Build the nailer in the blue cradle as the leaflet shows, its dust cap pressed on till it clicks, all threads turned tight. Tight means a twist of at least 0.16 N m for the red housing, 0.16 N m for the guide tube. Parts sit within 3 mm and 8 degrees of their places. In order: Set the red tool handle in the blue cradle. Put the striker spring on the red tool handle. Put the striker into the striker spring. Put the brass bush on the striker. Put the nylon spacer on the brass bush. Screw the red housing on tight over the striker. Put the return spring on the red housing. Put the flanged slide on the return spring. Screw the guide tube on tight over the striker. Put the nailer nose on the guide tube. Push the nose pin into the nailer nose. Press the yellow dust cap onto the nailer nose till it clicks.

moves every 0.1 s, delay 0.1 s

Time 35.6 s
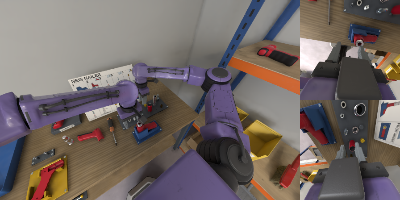C546 R488622361501600500448500585031e569561337 L477611315498600502585501552055e427534255 E466546

R467542472 L442478465e453485455
R470540475500499501497 L442480464e455489452
R478533481500500501497 L442482464e458493450
R485524487 L441484464e460498448
R493513493 L441485464e462502447
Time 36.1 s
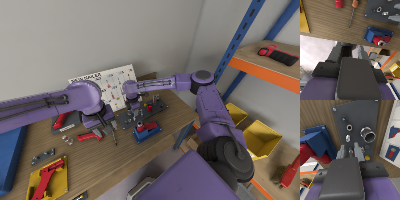C546 R476638350500600500448500585028e558566340 L453601300499600502586500552055e407527235 E466546

L441486464e465506445
L442487464e469509445
R500500500 L445490466e473512448
L455493472e480512458
L467496480
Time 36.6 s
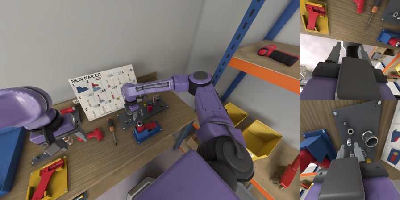C546 R474640349500600500448500585028e556567340 L429596285499600502585500552055e392530212 E466546

L482498489
L492499495
hold
hold
hold
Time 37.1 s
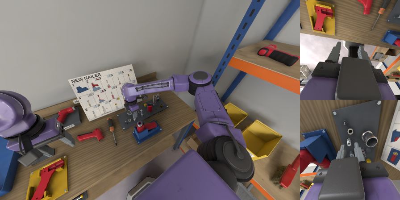C546 R474641349500600500448500585028e556567340 L422595281498600501586501552055e389532204 E466546

R499507498
R499514496501499500500
R499521496
R500520498
R500515499
R500508500
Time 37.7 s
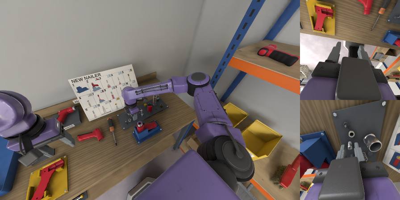C546 R474646348500600501447500585028e555569340 L423595281498600501585501552055e389532204 E466546

R500503500
L500500500
hold
R500500500500500500481
hold
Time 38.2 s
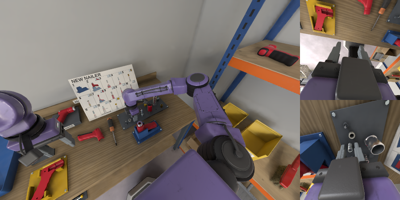C546 R474648348500600501447499585028e554570341 L422595281498600501586501552055e389532204 E466546

hold
hold
R500498500
R500491500
R500481500
R501464497
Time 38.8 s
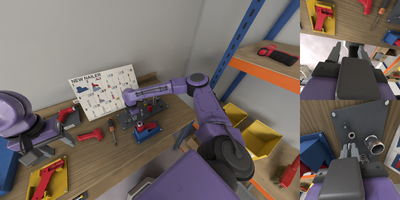C546 R474648348500600501447499585013e555570340 L422595281498600501586501552055e389532204 E466546

R503450494e508480497
R507440487e512476495
R511437479e516474493
R515441469e519472491
R520447460e521475490
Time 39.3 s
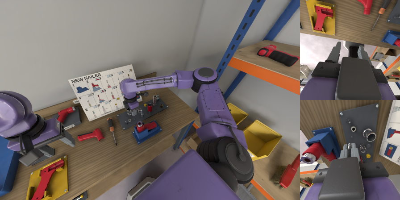C546 R476628345499600501447499585013e559561339 L422595281498600501586501552055e389532204 E466546

R524461451
R526474448
R522488455
R517498466
R510503481
